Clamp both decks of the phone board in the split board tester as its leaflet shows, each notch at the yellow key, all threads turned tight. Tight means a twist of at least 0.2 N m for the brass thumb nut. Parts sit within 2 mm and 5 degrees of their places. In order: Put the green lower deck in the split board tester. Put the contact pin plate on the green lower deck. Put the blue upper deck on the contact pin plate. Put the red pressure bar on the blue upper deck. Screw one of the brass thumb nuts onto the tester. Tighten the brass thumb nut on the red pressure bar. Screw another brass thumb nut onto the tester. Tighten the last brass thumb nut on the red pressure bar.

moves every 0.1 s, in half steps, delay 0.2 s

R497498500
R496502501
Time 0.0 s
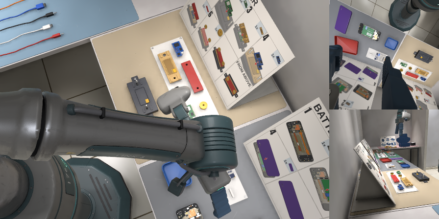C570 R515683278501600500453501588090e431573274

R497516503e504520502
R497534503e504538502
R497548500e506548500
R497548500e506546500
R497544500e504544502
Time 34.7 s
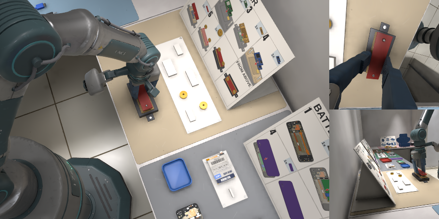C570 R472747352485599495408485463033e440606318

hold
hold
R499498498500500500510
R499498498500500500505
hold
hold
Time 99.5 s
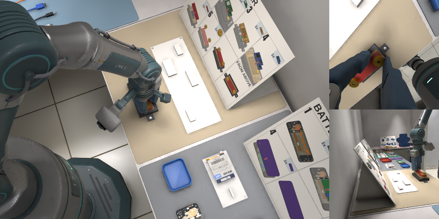C570 R479745338496600492455491411036e439602311

R514498498499386498500
R513496502499400498500
R507496505500424497500
R502498506502454499486
R500498503500480500500
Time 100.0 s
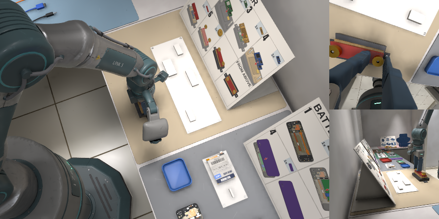C570 R483745338506599491549489413036e438601311

hold
hold
hold
hold
hold
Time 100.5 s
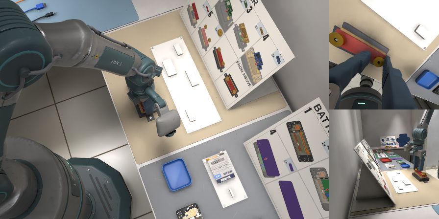C570 R483745339507599492561489421036e438601312

hold
R497498497502516499500
R493498495502544499495
R490498495500576500500
R486498496498602501500
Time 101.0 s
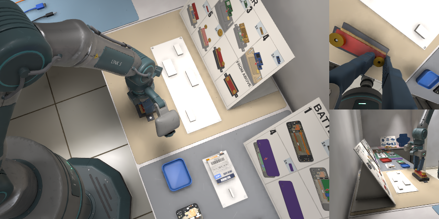C570 R483745339507599492554489416025e438601312

R486498499501618502500
R486498502501622502500
R487498506501622502500
R488498508501622502500
R491498511501622502500
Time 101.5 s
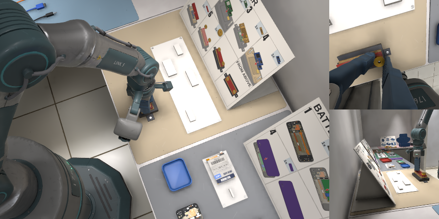C570 R480745338497600491461490409025e440602312

R495498512501622502500
R496498514501622502500
R502498514501622502500
R505498515501622502500
R508498512503622500500
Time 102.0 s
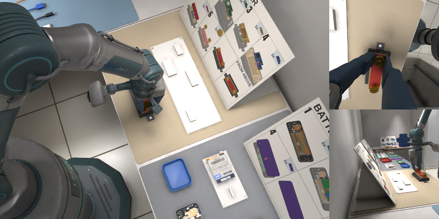C570 R478745341490599500401490495024e441602310

R510498512502622499500
R513498510502622499500
R515498505502622499500
R515498503502622499500
R517498498502620499500
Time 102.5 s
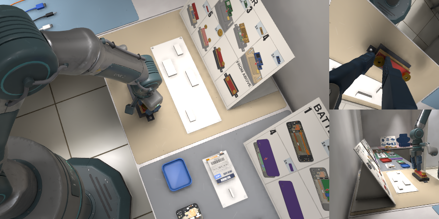C570 R479745344495599510452489587024e440601308

R516498497500616497500
R515498493500610497500
R512498490502606499500
R509498489502602499500
R508498488500602500500
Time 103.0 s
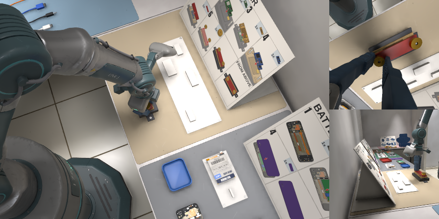C570 R483745344506599510553488584025e438600308

R507498486499602498500
R502498487499592498500
R501498489500572500500
R501498492500548500500
R500498494500522500500
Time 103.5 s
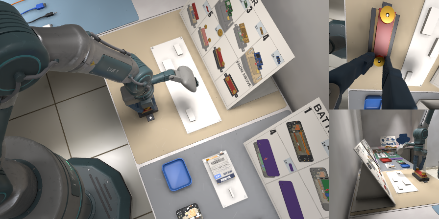C570 R484745342512599502598488513025e437600310

R500498497
hold
hold
R500498497500500500511
hold
hold
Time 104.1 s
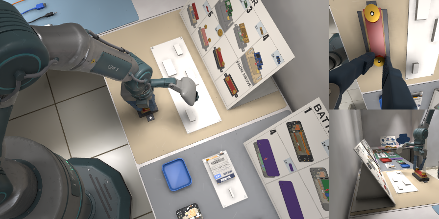C570 R484745341512599501599488498025e437600310

hold
R500498500500490500500
R503498503500476500500
R504498507500450500500
R501496510500420500500
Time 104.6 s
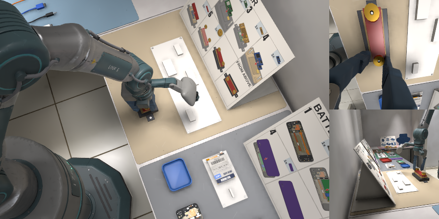C570 R485745341512599501599488503036e438600310

R495496510500402500500
R491496511502396499500
R488498510502394499500
R487498509500392500500
R487498506500390500500
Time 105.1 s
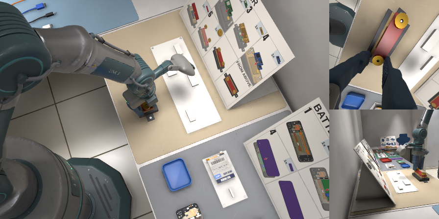C570 R484745344509599508569488572036e438600309

R484498503501388502500
R483498499501386502500
R482498497501386502500
R485496495500384500500
R485496492500384500500
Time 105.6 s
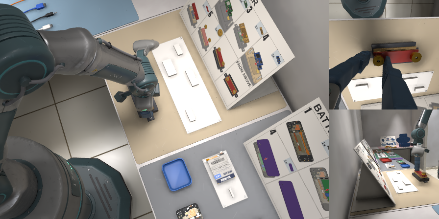C570 R481745345498599511475489596036e440601309

R487498488500384500500
R490500485500386500500
R493498482500386500500
R496498483498386501500
R498498483497386500500
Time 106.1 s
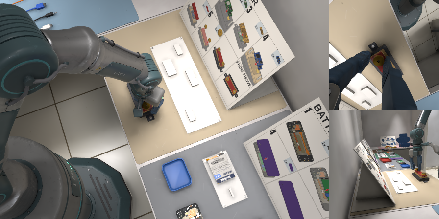C570 R478745343491599504404490526036e441602310

R501498483499386498500
R505498485500384500500
R508498485499384498500
R511498488499386498500
R513496491499386498500
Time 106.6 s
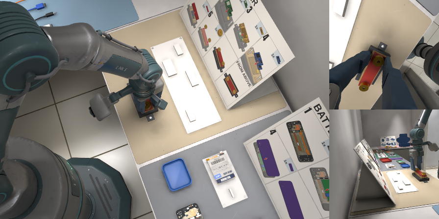C570 R478745339493600494430490429036e440602311

R515498493499386498500
R515498495499386498500
R513498500499390498500
R510496505500412497500
R505498506502438499487
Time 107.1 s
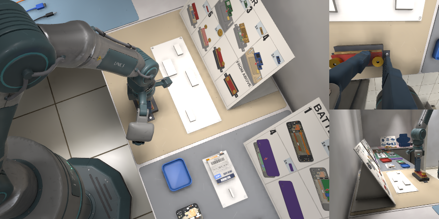C570 R482745337503599490526490404036e439602312

R500498503500468500500
hold
hold
R500496497502502499494
hold
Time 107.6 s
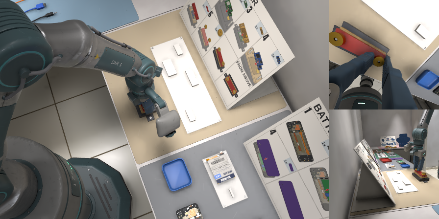C570 R483745339507599492561489421026e438601312

R500496497500506500500
R497496497500530500500
R493496495500560500500
R489496496500592500500
R486496496500612500500
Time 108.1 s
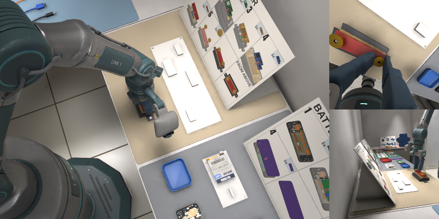C570 R483745338506599491549489413025e438601312

R484496500501620502500
R487496503501622502500
R487496506501622502500
R489496509501622502500
R492496512501622502506
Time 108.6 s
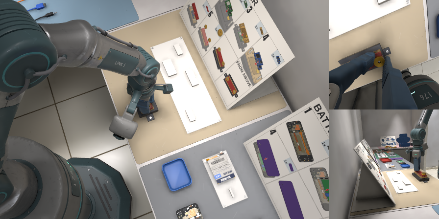C570 R479745338496599491451490414025e440602312

R496496514501622502500
R499496514500622500500
R502498514502622499500
R506498513502622499500
R509496513503622500500
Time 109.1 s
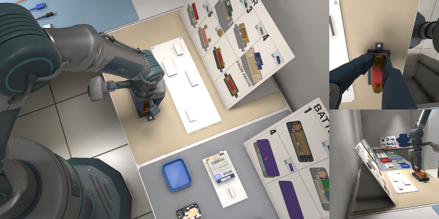C570 R478745342490599500401490507025e441602310

R512498511502622499500
R515498508502622499500
R517498504502622499500
R517498501502620499500
R516498497500616497500
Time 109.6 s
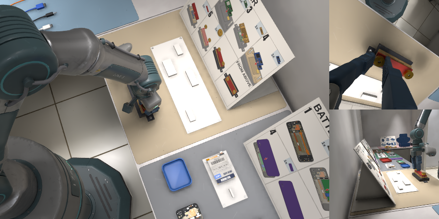C570 R480745344496599510463489592024e440601308

R515498495500612497500
R513498491500608497500
R512498490502604499500
R509498489502602499500
R507498486499602498500
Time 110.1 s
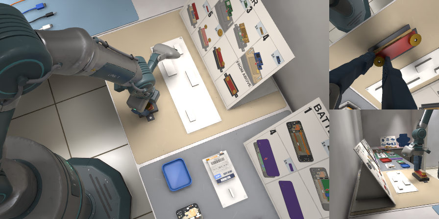C570 R483745344507599509560488579025e438600309

R504498486499598498500
R502498487500582500500
R501498492500562500500
R500498494500536500500
hold
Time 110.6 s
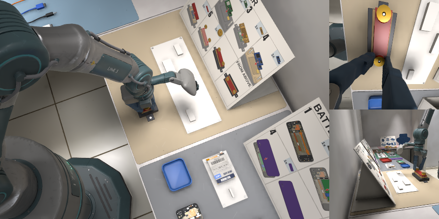C570 R484745341512599502599488508025e437600310

hold
hold
R500498497500500500511
hold
hold
hold
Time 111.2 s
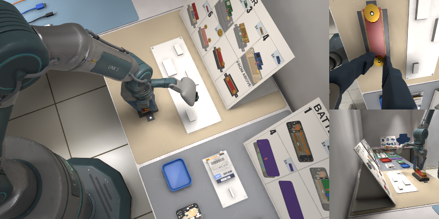C570 R484745341512599501599488497028e437600310

hold
hold
R500496500500490500500
R503496503500474500500
R504498507500448500500
R501498510500420500500
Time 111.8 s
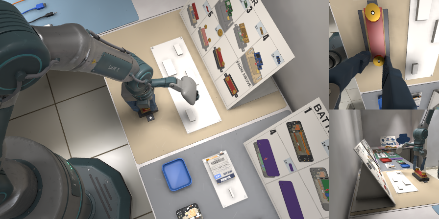C570 R485745341512599501599488506036e438600310

R496498511502402499500
R491496511502396499500
R488498510500394500500
R487498509500392500500
R487498506500390500500
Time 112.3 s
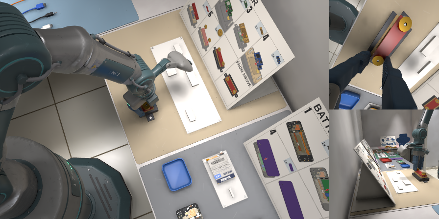C570 R484745344508599509561488578036e438600309

R484496503501388502500
R482498500501382502500
R483498496501380502500
R483498493500380500500
R485498489500380500500
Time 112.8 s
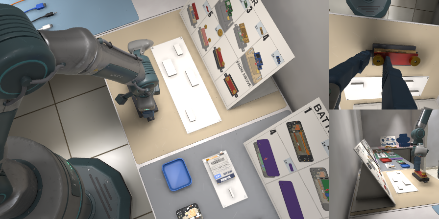C570 R480745345497599511463489592036e440601309

R485498486500378500500
R488498484500378500500
R493498482500380500500
R497498481498380501500
R503498482498380501500
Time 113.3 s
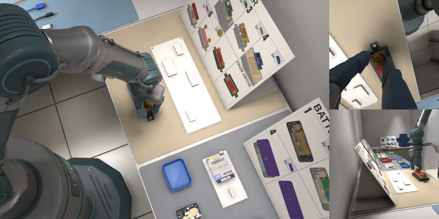C570 R477745342490600502401490508036e440602310

R504498483499380498500
R507498483499380498500
R510496487499380498500
R512498490499380498500
R512498495499400498500
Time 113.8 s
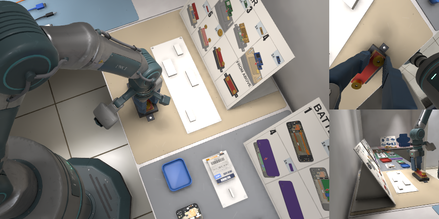C570 R479745338495600492448490415036e440602311

R510498499499426498480
R506496500499458498500
hold
R499498498500498500500
hold
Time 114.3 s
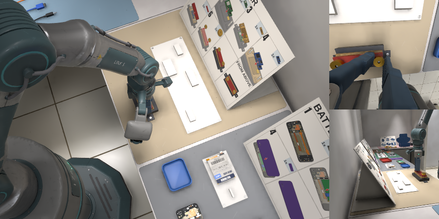C570 R481745338501599489503489401024e439602312

R496498498502520499500
R492498499502548499500
R489498502500578500500
R487498503501598502500
R488498508501610502500
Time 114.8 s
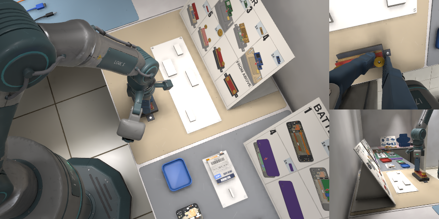C570 R480745338498599490472490405024e439602312

R489498509501612502500
R492498512501612502500
R495498512501612502500
R499498514501612502500
R502498514501612502500
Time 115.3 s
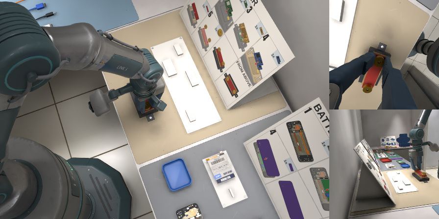C570 R478745340491600497404490473024e441603311

R505498515503612500500
R507498515503612500500
R510498512502612499500
R513498510502612499500
R514498507502612499500
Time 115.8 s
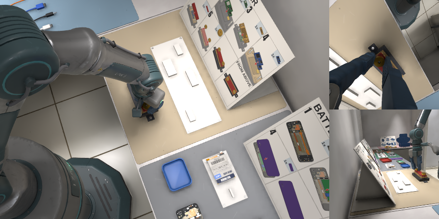C570 R479745343492599507428489568024e441602309

R515498503502612499500
R517498498502612499500
R516498494500612497500
R513498491500610497500
R512498490500606497500
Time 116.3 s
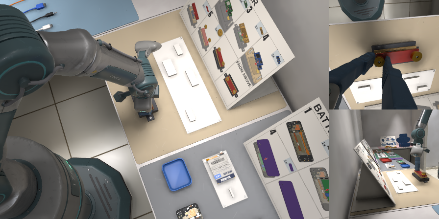C570 R482745345502599511522488597024e439600308

R510498487500602500500
R507498486500602500500
R501498486500596500500
R498498489499578498500
R497500490499554498500
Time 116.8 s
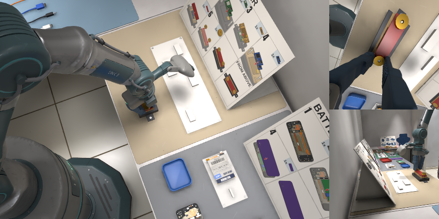C570 R484745343510599506590488541026e438600309

R498500494499526498500
hold
hold
hold
hold
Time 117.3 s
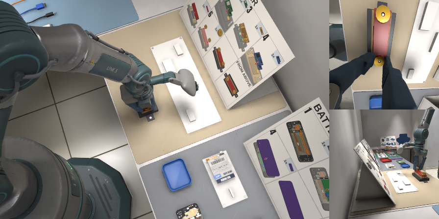C570 R484745342512599503598487518024e437600310

R498500494498512501500
R498500494500526503500
R498500494500530500500
R498500494500528500500
R496500495500518500500
hold
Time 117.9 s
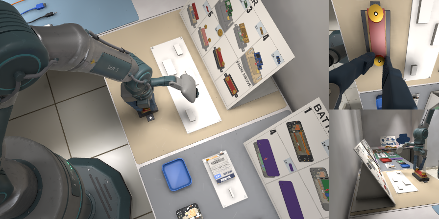C570 R484745341512599501599488500025e437600310

hold
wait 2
R500500497498502501510
R503500497
hold
hold
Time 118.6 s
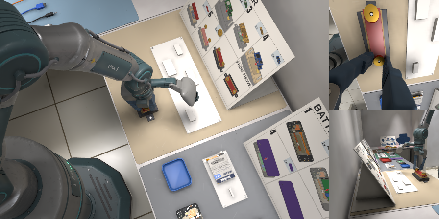C570 R485745341511599500599489497035e437600310

hold
R499480498
R499460498502498499525
R503442500502486496500
R505434503503472492500
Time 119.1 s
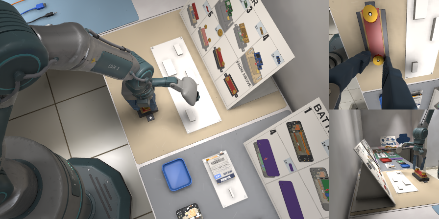C570 R485742341512599500599488497035e435598309

R511436506504458489500
R513444510504448486500
R515450511501442483500
R515450511501442480500
R513450510501442480500
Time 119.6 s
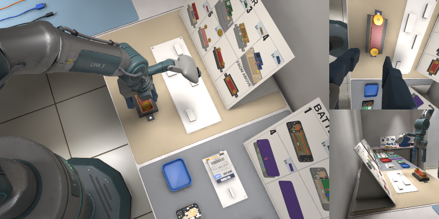C570 R488727343521597509591477534060e426591301

R513450510500444479500
R513450510498444476500
R512450511496444474500
R515450511495444475500
R515452511493448474500
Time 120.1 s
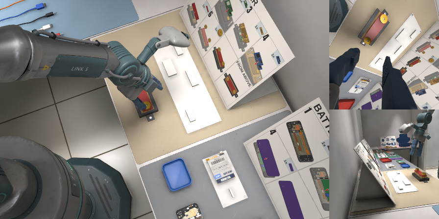C570 R492714346533592521556463575060e417586293

R512458508495456475500
R507466505494466481500
R503478503497480490500
hold
R500498500
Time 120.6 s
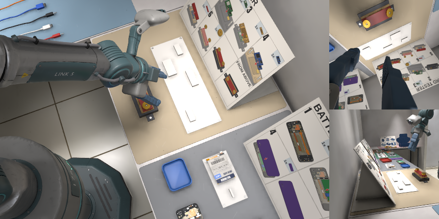C570 R494705348540587529519461590060e412584289

hold
hold
hold
hold
hold
